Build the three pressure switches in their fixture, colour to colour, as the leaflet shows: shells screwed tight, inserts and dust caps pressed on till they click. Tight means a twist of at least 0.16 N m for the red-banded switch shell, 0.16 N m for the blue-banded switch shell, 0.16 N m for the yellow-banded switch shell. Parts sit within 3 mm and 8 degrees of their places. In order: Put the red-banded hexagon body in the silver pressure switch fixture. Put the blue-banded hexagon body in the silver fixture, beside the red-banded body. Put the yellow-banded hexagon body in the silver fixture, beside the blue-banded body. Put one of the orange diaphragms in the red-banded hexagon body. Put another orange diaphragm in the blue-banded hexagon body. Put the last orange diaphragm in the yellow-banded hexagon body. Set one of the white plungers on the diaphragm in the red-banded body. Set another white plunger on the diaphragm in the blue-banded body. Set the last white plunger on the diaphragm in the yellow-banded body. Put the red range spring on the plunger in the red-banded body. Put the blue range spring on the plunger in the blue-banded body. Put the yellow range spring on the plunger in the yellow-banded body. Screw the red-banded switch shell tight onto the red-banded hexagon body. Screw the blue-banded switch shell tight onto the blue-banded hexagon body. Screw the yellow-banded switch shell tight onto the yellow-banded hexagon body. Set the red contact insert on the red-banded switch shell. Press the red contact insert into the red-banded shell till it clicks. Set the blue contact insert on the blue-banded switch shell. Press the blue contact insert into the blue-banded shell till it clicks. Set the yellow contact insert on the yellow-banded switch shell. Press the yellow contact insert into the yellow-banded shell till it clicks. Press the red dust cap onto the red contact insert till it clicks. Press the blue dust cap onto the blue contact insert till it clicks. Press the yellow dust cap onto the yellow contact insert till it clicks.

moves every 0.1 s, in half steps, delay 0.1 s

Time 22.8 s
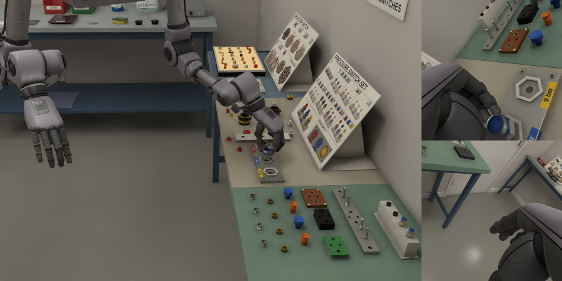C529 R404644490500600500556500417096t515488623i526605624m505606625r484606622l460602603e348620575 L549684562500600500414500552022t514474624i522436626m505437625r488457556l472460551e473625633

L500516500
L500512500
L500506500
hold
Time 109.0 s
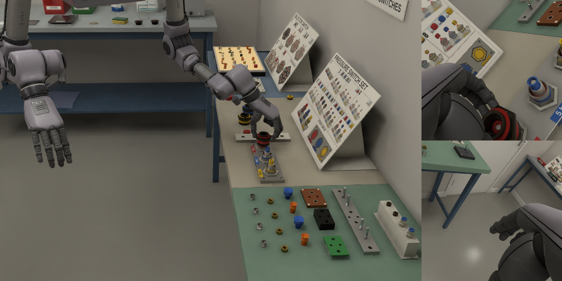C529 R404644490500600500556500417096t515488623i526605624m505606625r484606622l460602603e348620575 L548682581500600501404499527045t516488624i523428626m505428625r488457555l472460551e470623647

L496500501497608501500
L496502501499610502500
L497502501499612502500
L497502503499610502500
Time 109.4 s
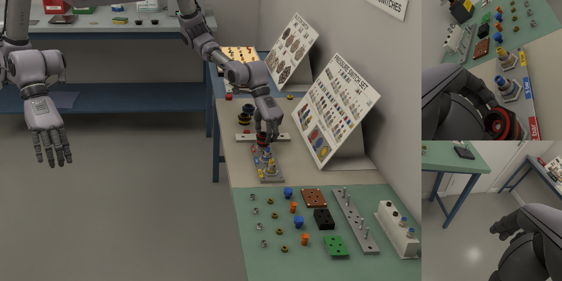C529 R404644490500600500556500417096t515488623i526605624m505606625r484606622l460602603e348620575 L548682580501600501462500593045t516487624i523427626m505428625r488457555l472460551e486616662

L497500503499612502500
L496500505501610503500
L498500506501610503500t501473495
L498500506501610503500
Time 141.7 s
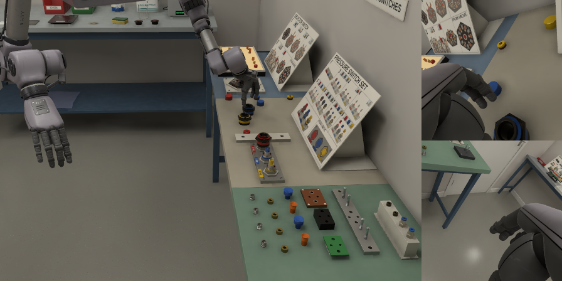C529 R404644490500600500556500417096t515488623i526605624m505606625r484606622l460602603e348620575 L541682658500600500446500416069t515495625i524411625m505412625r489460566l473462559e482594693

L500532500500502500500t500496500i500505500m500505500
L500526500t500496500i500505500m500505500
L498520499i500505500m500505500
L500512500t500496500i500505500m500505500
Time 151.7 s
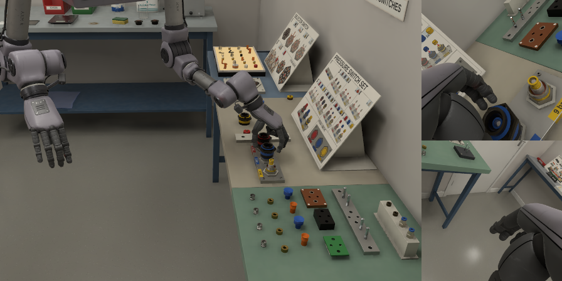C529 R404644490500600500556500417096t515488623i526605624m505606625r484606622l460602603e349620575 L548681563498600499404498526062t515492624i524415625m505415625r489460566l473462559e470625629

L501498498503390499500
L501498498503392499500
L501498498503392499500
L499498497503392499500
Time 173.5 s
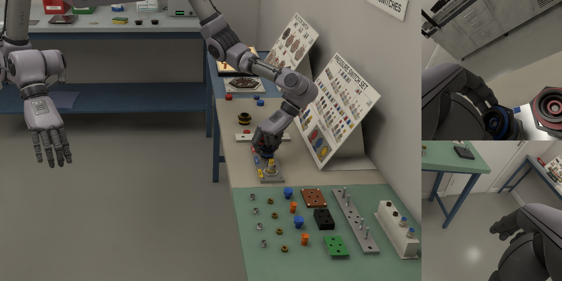C529 R404644490500600500556500417096t515488623i526605624m505606625r484606622l460602603e348620575 L548683562500600500593500538049t516486624i523421625m505423626r488457556l472460550e512613615

L500478500500494500500t500505500i500495500m500494500r500500501l500500501
L500460506500486500500t499509500i501491500m500491500r500501505l500501504
L497460527500462500500t499509500i501490500m500490500
L493470550500438500500i500495500r500501505l500501504
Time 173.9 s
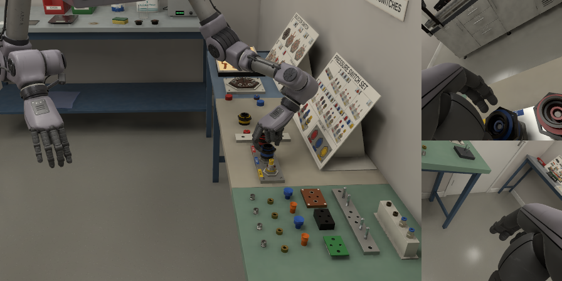C529 R404644490500600500556500417096t515488623i526605624m505606625r484606622l460602603e348620575 L548679562500600500591500541055t516488624i524418625m505420626r488457556l472460551e512613619

L489482568499426502500t499502500i500499500r500501505l500501504
L485488573497424501500r500501505l500501504
L483494577497424501500r500501504l500501504
L485498579497422501500
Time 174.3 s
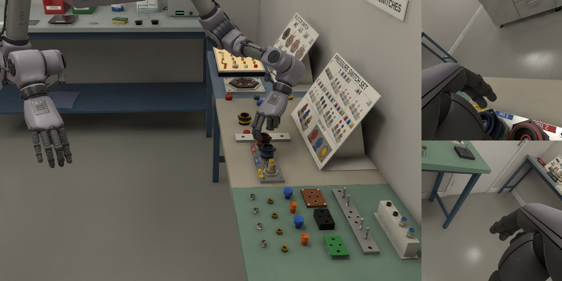C529 R404644490500600500556500417096t515488623i526605624m505606625r484606622l460602603e348620575 L546673575501600501559499581069t515496625i524411625m505411626r489459564l473462557e510611652

L488500576498424499500
L487502574498424499500
L485504578498422499500
L485506578498424499500
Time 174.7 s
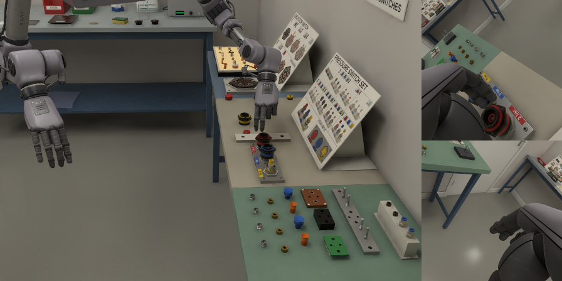C529 R404644490500600500556500417096t515488623i526605624m505606625r484606622l460602603e348620575 L543673592500600501505499600069t515495625i524411625m505411626r489460566l473462560e506597680

L486506576498424499500
L486506576498424499500
L486510576498424499500
L485512578501424498500
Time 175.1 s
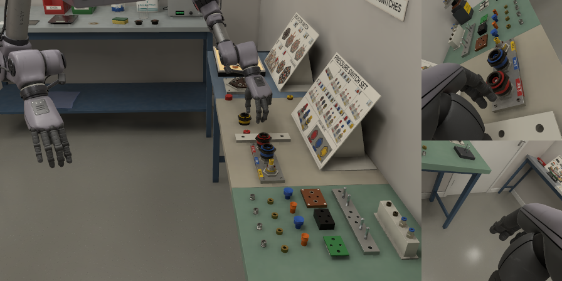C529 R404644490500600500556500417096t515488623i526605624m505606625r484606622l460602603e348620575 L540674608499600500451500587069t515495625i524411625m505411626r489460566l473462560e494589693

L485514579501422498500
L488514576501424498500
L490516571501424498500
L489518566501424498500
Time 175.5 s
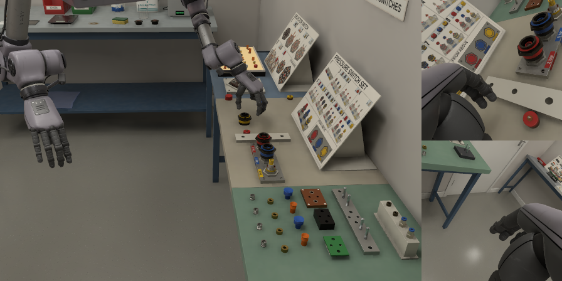C529 R404644490500600500556500417096t515488623i526605624m505606625r484606622l460602603e348620575 L537676624500600500412500547069t515495625i524411625m505411626r489460566l473462560e481588698

L491522556502430501500
L494522542502440501500
L496514522503464499500
hold
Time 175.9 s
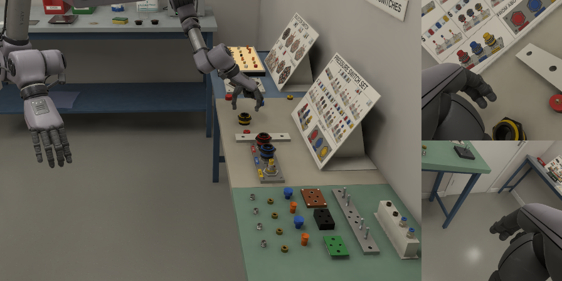C529 R404644490500600500556500417096t515488623i526605624m505606625r484606622l460602603e348620575 L535680636500600499400500499069t515495625i524411625m505411626r489460566l473462560e471592695

L501502503
L502500501500500500500
hold
hold
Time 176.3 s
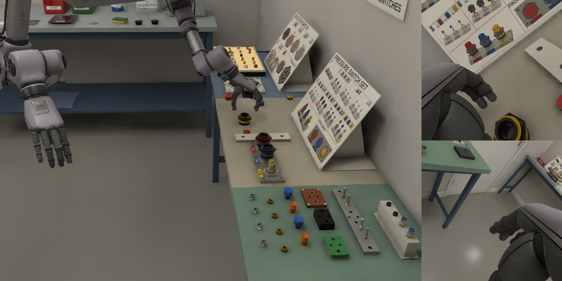C529 R404644490500600500556500417096t515488623i526605624m505606625r484606622l460602603e348620575 L535681637500600500400500493069t515495625i524411625m505411626r489460566l473462560e469593694

L500516500t500499500i500501500m500502500
L500530500500498500500t500496500i500505500m500505500
L498536499
L499534502500498500500t500496500i500505500m500505500
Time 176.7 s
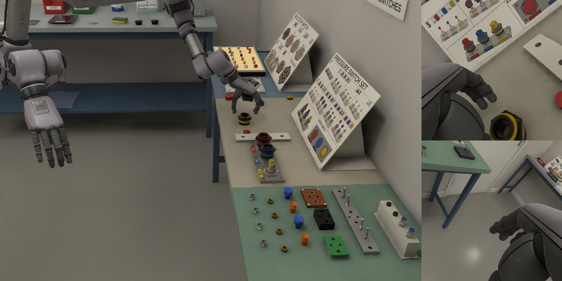C529 R404644490500600500556500417096t515488623i526605624m505606625r484606622l460602603e348620575 L535685637500600500400500492064t515494625i524414625m505414626r489460566l473462560e468596693

L500526500t500496500i500505500m500505500
L500520500t500496500i500505500m500505500
Lt500496500i500505500m500506500
Lt500496500i500505500m500506500
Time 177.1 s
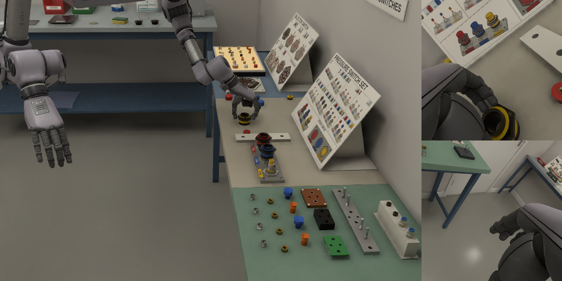C529 R404644490500600500556500417096t515488623i526605624m505606625r484606622l460602603e349620575 L535690637500600500400500492055t515490625i524419625m505420626r489460566l473462560e466599689

Lt500496500i500505500m500506500
Lt500496500i500505500m500506500
Lt500499500i500501500m500501499
Lt501489499i500504499m500505498r500500499l500500499
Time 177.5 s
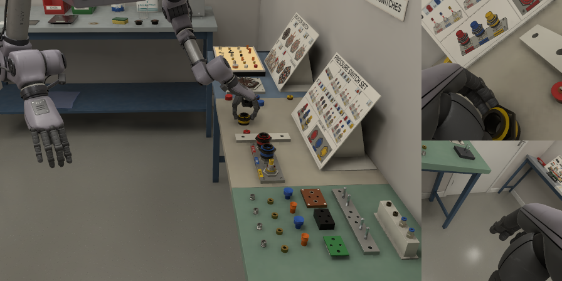C529 R404644490500600500556500417096t515488623i526605624m505606625r484606622l460602603e348620575 L535690637500600500400500491048t515488625i523425626m505425626r489460566l473462560e466600689

L501494498500498500500t501479497i499508499m500509497r500500497l500500497
L501474490500494500500t502472494i499512497m500513496
L504456478500490500500r500500497
L508448452500488500500t502473494i499514497m500515496r500500497l500500498
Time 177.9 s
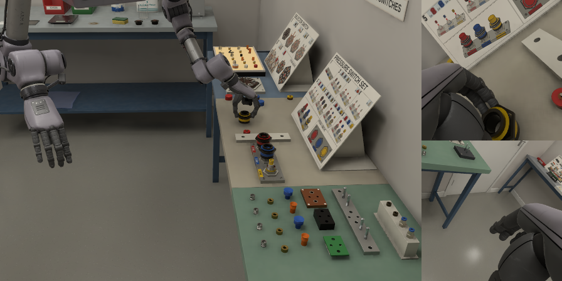C529 R404644490500600500556500417096t515488623i526605624m505606625r484606622l460602603e348620575 L535686635500600500401500488045t515485624i523425625m505425625r489460563l473462557e466599689

L511448426500488500500l500500498
L514452405500486500500r500500497l500500498
L514460401502486501500r500499497l500500498
L516466395500486500500
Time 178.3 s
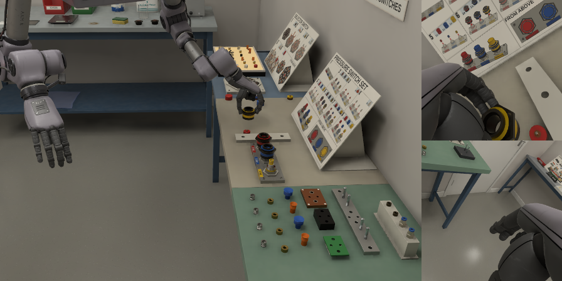C529 R404644490500600500556500417096t515488623i526605624m505606625r484606622l460602603e349620575 L538676619500600500402500479045t514485624i523425625m505426626r489460560l473462555e465607680

L517472391500486500500t503473494r500499497l500499498
L516476393500486500500
L517478391500486500500
L516482393500486500500r500499499l500499498
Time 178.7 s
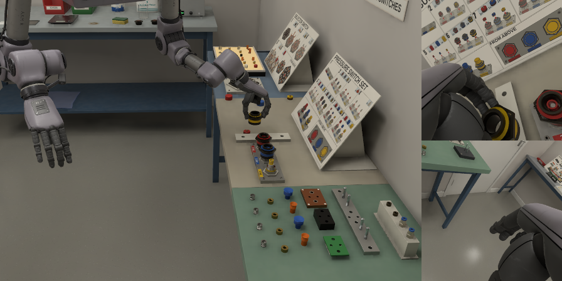C529 R404644490500600500556500417096t515488623i526605624m505606625r484606622l460602603e349620575 L541670599500600500405500470045t515485624i523425625m505426626r488458557l473461553e463621654

L516484393500486500500
L516490395500486500500
L518492390500486500500
L517496391500486500500
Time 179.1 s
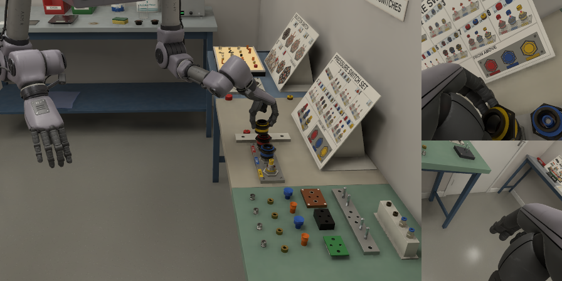C529 R404644490500600500556500417096t515488623i526605624m505606625r484606622l460602603e349620575 L545667576500600500409500459045t515485624i523425625m505426626r488458556l472461551e466625625

L516502393500486500500
L514510401500486500500
L512518411500486500500
L510528436498488499500
